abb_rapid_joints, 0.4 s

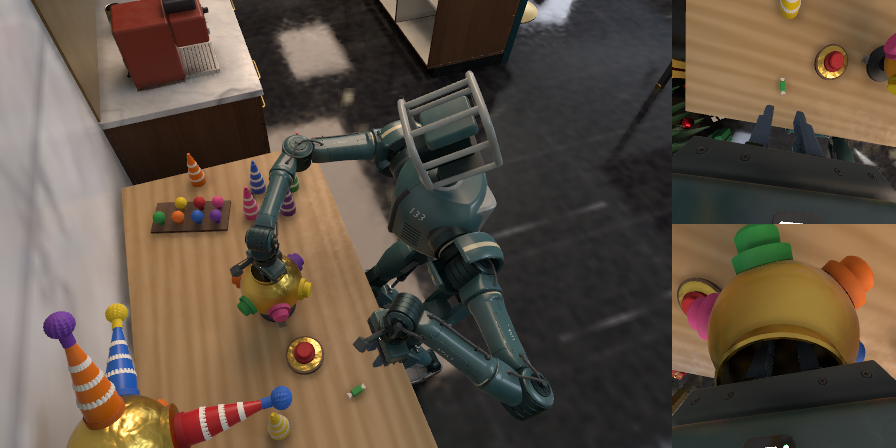R joints 98 8 -96 69 -81 88 -149, 520 3 155, 0 1 -100, 50 -87 -1, 29. L joints 125 85 -94 130 103 -101 46, 334 338 268, 24 -1 -97, -1 -100 1, 29. Torso joints 333. Base. Camera 530 688 1334, -17 -56 -81, -95 30 -1
T_ROB_R: MoveAbsJ [97.8,7.8,-95.7,69.4,-81.0,88.1,-148.9], vmax, fine, tool0;
T_ROB_R: g_MoveTo 29.2;
T_ROB_L: MoveAbsJ [125.3,85.4,-94.3,130.0,102.7,-101.3,45.5], vmax, fine, tool0;
T_ROB_L: g_MoveTo 29.1;
Set_torso [333.2];
Set_base [0.0,0.0,0.0];

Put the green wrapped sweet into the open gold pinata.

T_ROB_R: MoveAbsJ [98.9,7.7,-95.0,69.0,-80.2,89.4,-149.1], vmax, fine, tool0;
T_ROB_L: MoveAbsJ [123.6,85.3,-95.3,130.1,101.2,-100.0,46.7], vmax, fine, tool0;
T_ROB_L: g_MoveTo 46.1;
Set_base [-0.2,0.0,0.0];
